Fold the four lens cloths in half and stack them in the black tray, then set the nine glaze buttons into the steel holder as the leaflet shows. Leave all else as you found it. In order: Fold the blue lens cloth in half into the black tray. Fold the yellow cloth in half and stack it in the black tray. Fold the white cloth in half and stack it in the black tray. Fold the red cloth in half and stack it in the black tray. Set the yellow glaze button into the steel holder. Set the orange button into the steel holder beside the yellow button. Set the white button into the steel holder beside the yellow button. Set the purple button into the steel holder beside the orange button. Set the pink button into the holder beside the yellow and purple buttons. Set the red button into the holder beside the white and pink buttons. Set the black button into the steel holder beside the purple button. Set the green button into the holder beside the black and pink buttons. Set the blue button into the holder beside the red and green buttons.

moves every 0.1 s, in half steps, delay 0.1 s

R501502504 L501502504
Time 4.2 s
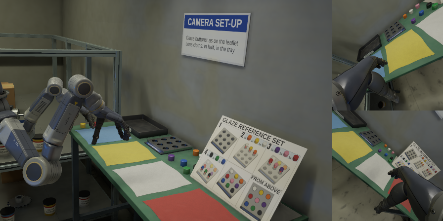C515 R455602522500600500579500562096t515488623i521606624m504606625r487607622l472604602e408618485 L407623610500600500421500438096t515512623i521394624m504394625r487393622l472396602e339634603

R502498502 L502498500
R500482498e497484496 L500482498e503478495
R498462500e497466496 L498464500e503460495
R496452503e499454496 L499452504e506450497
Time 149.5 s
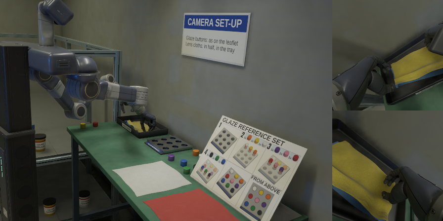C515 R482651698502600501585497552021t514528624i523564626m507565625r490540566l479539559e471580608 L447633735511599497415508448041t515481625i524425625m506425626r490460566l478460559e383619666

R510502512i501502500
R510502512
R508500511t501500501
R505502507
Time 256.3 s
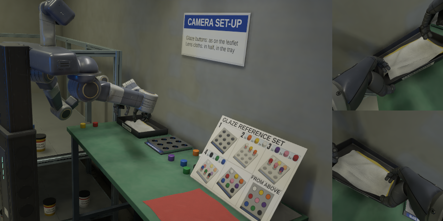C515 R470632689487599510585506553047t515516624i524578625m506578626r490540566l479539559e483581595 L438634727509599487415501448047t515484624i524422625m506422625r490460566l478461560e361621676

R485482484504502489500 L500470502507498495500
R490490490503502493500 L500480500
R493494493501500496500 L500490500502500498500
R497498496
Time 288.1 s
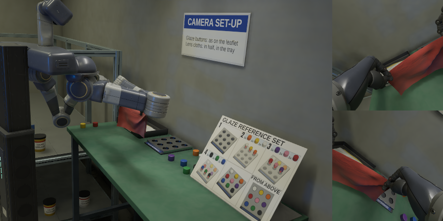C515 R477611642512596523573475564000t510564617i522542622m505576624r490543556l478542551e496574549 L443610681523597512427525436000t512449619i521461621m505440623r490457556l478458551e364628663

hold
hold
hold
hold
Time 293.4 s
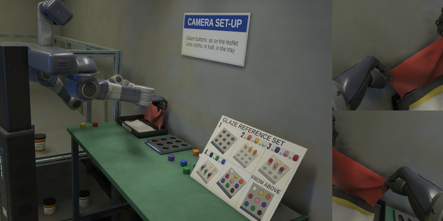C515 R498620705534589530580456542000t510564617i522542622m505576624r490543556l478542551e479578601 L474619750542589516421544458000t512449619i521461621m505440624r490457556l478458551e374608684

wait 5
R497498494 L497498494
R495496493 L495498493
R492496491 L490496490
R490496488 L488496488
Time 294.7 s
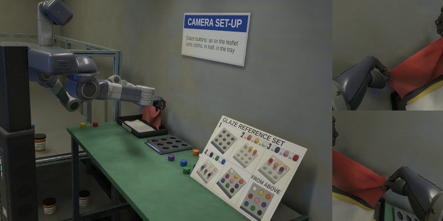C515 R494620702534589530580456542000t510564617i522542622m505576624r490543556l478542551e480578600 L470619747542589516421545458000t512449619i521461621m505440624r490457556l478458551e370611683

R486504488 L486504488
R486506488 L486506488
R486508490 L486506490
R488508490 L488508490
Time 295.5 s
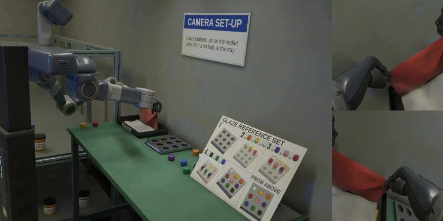C515 R489624699534589530580456542000t510564617i522542622m505576624r490543556l478542551e480581599 L465623744542589516421544458000t512449619i521461621m505440624r490457556l478458551e366616680

R495514495 L497514494
R497512496e497500505 L497514494
R499508496 L497510496
R499506496 L498504498
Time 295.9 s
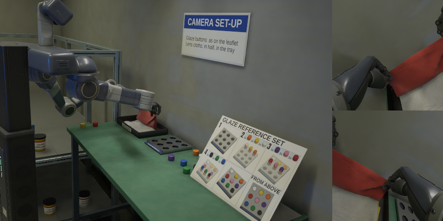C515 R488628699534589530580456542000t510564617i522542622m505576624r490543556l478542551e479581599 L465626743542589516421544458000t512449619i521461621m505440624r490457556l478458551e365618678

L500502498
hold
hold
hold
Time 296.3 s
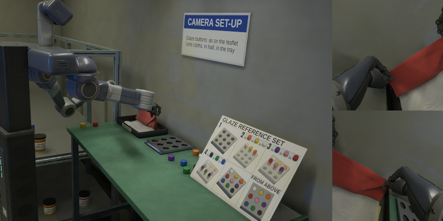C515 R488628698534589530580456542000t510564617i522542622m505576624r490543556l478542551e479582599 L465627743542589516421544458000t512449619i521461621m505440624r490457556l478458551e365618678

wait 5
R497502496 L497500494
R495506495 L495504493500500502500
R490512492498500502500 L490512492
R486514488499500504500 L486516490498500502500
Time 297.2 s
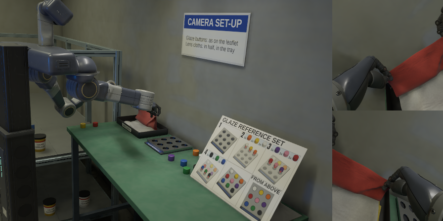C515 R488629698533590529580456542000t510564617i522542622m505576624r490543556l478542551e479583599 L464628743541590516421544458000t512449619i521461621m505440624r490457556l478458551e365619677

R483516487497500505500 L483518487497500505500
R481518487497500507500 L481518487495500507500
R479518487495500507500 L481518487495500507500
R481518485495500507500 L481518485495500507500
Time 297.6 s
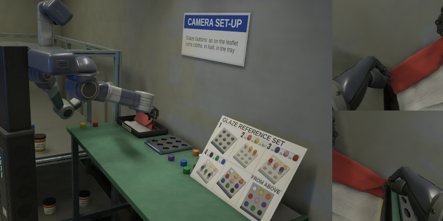C515 R484634696529592527581461543000t510564617i522542622m505576624r490543556l478542551e479585599 L460633741538592513419540457000t512449619i521461621m505440624r490457556l478458551e363621676

R479518486495500507500 L481518485496500509500
R481518485496500509500 L479518486496500509500
R479516486496500509500e498502500 L481516485496500509500
R481516485495500507500 L481516485496502509500
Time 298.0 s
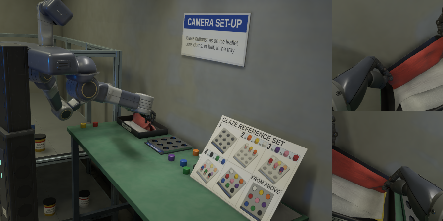C515 R479638693524594524584468544000t510564617i522542622m505576624r490543556l478542551e478586598 L456637738532594510417533455000t512449619i521461621m505440624r490457556l478458551e361622674

R481516487495500507500 L481516487496502509500
R481516487494500509500 L481518487496500509500
R481514485494500509500 L481516487496500509500
R481512485496500509500 L481514485494500509500
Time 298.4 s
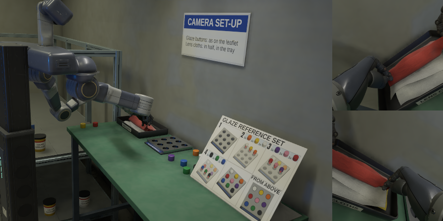C515 R475642690518596520585475545000t510564617i522542622m505576624r490543556l478542551e478588597 L451641735526596507415526455000t512449619i521461621m505440624r490457556l478458551e360623673

R481510487496500509500 L481512485493500507500
R481510487495500507500 L481510487495500507500
R484506489497500505500 L486506490
R490504492498500502500 L491502494499500504500
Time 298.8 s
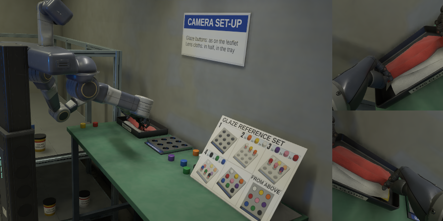C515 R471644688513598516587481546000t510564617i522542622m505576624r490543556l478542551e477590597 L447644733520598503413519454000t512449619i521461621m505440624r490457556l478458551e358624672

R495502495498500502500 L495500495
hold
hold
hold
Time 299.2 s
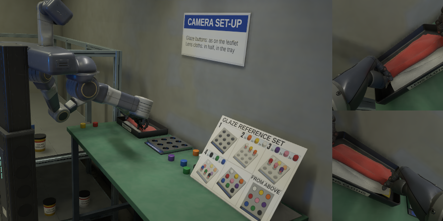C515 R470645687511598516587483546000t510564617i522542622m505576624r490543556l478542551e477590597 L446644732519598502413518454000t512449619i521461621m505440624r490457556l478458551e358624672

R499500496t510522485i495487492m501485495r500500501 L497500496t508476485i496510494m500517492
R499502496t508505497i499497498m501484498r500498503l500500502 L497502496t506489495i500500499m501511496r500501503l500500502
Rt505477506i502515503m501488500r500499505l501497504 L499502496t504513503i504482504m502499500r500501504l501503505
R500500498t505475506i502516503m501484500r500498505l501498507 L500502498t503516505i503481504m503501501r500502506l501502507
Rt505464505i503522503m501494499r500499504 L500500498t503528505i503476504m502493501r500501504
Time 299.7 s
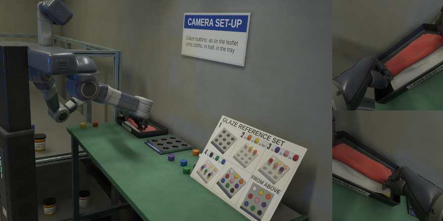C515 R470645687511598516587483546000t512554620i523547623m506568626r490542560l479540554e477590597 L446645732519598502413518454000t513450619i522456622m505439624r490459559l479460554e358624672

R500498498t504475504i501510502m500493500r500500502l500500504 L500496498t504524506i501486503m501498501l500500504
R502492498t501483501i499511500m500506500r500500502 L502492498t501516501i500487500m500491500r500500502
R502488500498500502500i499508500m500507500r500500502 L502488500498500502500t499505500r500500502
R502482500499500504500t499494500r500500502e505486503 L502482500497500505500t499501500r500500502
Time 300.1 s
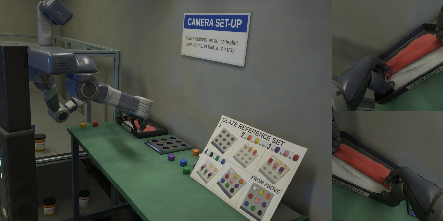C515 R470645687511598515587483546023t516526624i524564625m506564625r490541563l479539559e478590597 L447644732519598502413518454029t516477625i524434625m507433625r490459564l479461559e359623672

R502476498499500504500t499496500r500500502e507482503 L502476500497500505500m500499500r500500502
R502468498497500505500t499499500 L502468500t500499500
R500462498497500505500t499501500 L500462498499500504500
R498456498499500504500t500502500 L497454496497500505500
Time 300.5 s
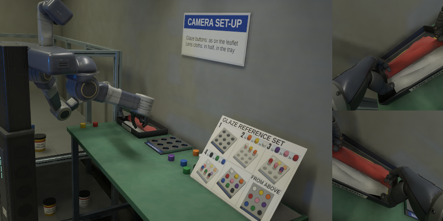C515 R470639687507599513587487547033t515522624i524570625m506570625r490541565l479539559e479586597 L447639732516599500413514453032t515477625i524430625m506430625r490459566l479461560e360620676

R497454496499500504500 L497452494497500505500
R497456494 L497456494e505478526
R497458494496500503500 L497460496499500504500
R497470496 L495470497
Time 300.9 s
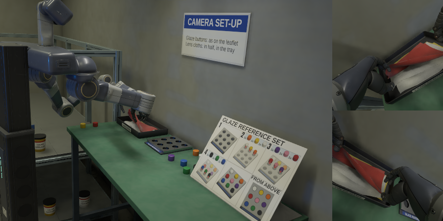C515 R470630687505599512588490547031t515524624i524570625m506570625r490541566l479539559e480582598 L446630732513599499412511453032t515476624i524430625m506430625r490459566l479461560e361616681

R498480498e503484504 L497480496
hold
R499496496
hold
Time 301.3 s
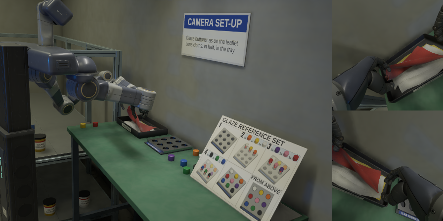C515 R469626687504599511588491547031t515524624i524570625m506570625r490541566l479539559e480580598 L446626732512599498412509453032t515476624i524430625m506430625r490459566l479461560e362615682

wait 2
R500502500500500502500 L502498498t500497500i499501501m500502500
R503504504503502504500 L504496499t500495499i499501500
R505508507503502506500t500504499i500498499m500497499 L504496501t501481495i499508498m500509497r500500498l500500498
R508512509501502508500t500501500i500499500m500499500 L504498501t500496500i500505500m500505500r500500501l501500500
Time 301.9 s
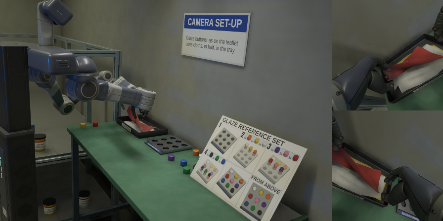C515 R470627688503599512588492546031t515524624i524569625m506570625r490541566l479539559e480581598 L446626732512599498412509453026t515472624i523431625m506432625r490459566l479461560e362615682

R506516511501504508500t500504500i500498500m500498500 L506498499t500500501i500502501m500504501r500500501
R506520513504504509500t500499501i500500501m500500501 L506498499t499504502i500501501m500502501l500500501
R506522511504504509500t500504500i500498500m500497500 L504498499t500499501i500504500m500504500
R506522509504504509500t500499500i499500500m500499500 L504498499t500497500i500505500m500505500
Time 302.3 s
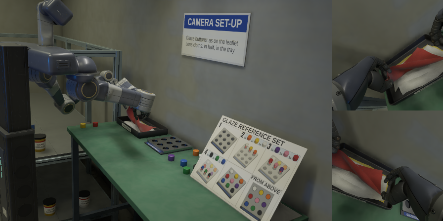C515 R471631691496599513590498544027t515526624i524568625m506568625r490541566l479539559e479584599 L448626733512599498412509453017t515468624i523436625m506438625r490460566l479461560e363614683

R504522509504504509500i499500500m500501500 L504496501t500496500i500505500m500504500
R501522508504506509500t500499500i501500500m500501500 L504496501t500496500i500505500m500505500
R501522506503506506500i501500500 L504498499i500505500m500505500
R501522504503506504500m500499500 L504498499t500496500i500505500m500505500
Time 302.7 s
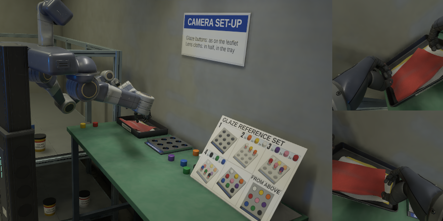C515 R472636693490598516591503540026t515526624i524567625m506568625r490541566l479539559e477587599 L449626733512599498412509453006t515464624i523442625m506444625r490460566l479461560e364613683

R500516502502504502500t500504499i499498499m500497499 Lt500496500i500505500m500505500
R500510500502504502500t500499500i499500500m500499500 L502498498t500496500i500505500
Rt500500501 Lt500496500
R500500498t500499501i500500501 Lt501490497i499506498m499506498r500500499l500500499
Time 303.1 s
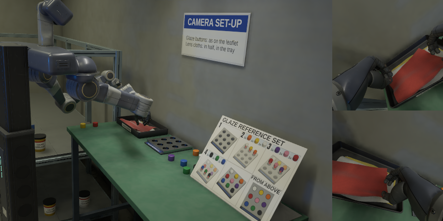C515 R472640694489598517593504537024t515527624i523567625m506566625r490541566l479539559e476588599 L449626734512599498412509453000t515460624i524448626m506449626r490460566l479461560e364613683

Rm500501500 Lt502476489i497512494m499512493r500500497l500500497
Lt503473486i496514493m499513492l501500497
Lt502480491i497510496m498509494
Lt501485493i499505498m498505496r500500499
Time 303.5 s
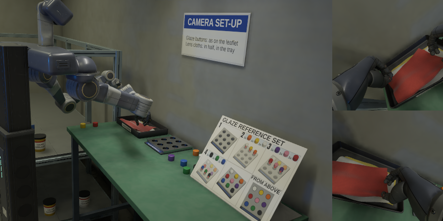C515 R472640694489598518593504537025t515527625i523567626m507567625r490541566l479539559e476588599 L449626734512599498412509453000t515455623i522449625m506452624r490460563l479461557e364613683

Lt501504501i502487503m500509488
Lt499527504i498463503m501512470r500500501
Lt496549502i495453500m500507458r500500502l500500501
Lt497545500i495464497m501496465l500500502
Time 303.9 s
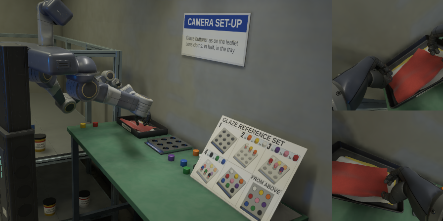C515 R472640694489598518593504537025t515527625i523566626m507567625r490541566l479539559e476588599 L449626734512599498412509453011t515470626i523424629m505463602r490460563l479461557e364613683

Lt501532496i495479495r500500502
Lt502516496i496491497l500500502
Lm500499498
Lt501503499m500500499
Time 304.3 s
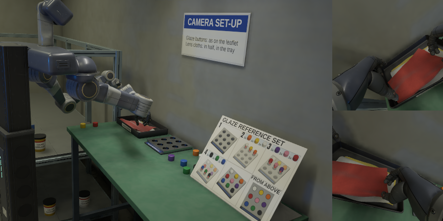C515 R472640694489598518593504537025t515527625i523566626m507567625r490541566l479539559e476588599 L449626734512599498412509453071t514511623i516395624m506456576r490460566l479461559e364613683

Li499500500
L498498498
L496498501498500502500
L492498503497498507500
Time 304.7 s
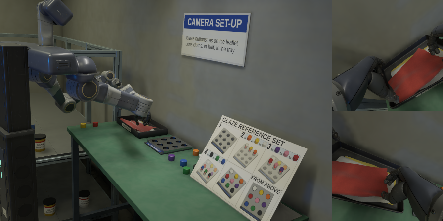C515 R472640694489598518593504537025t515527625i523566626m507567625r490541566l479539559e476588599 L449626734511599497412509453072t515513623i515395624m506456575r490460566l479461560e364613684

L487502504498498511500
L483504507496498513500
L481508509495498517500
L481512509495498519500
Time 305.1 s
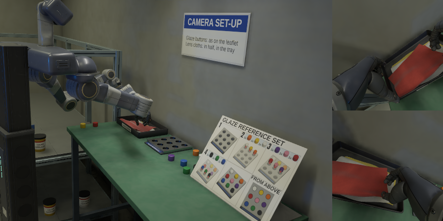C515 R472640694489598518593504537025t515527625i523566626m507567625r490541566l479539559e476588599 L445627736501600494413498451072t515513623i515395624m506456575r490460566l479461560e365610686

L481516508495496519500
L481518506493496519500
L481520506493498519500
L480524504495498517500
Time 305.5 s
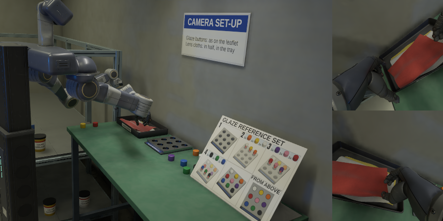C515 R472640694489598518593504537025t515527625i523566626m507567625r490541566l479539559e476588599 L441632738487599490415483450072t515513623i515395624m506456575r490460566l479461560e367606689

L480530502495498517500
L482538501495498515500
L486542501494498511500
L489544498496500509500
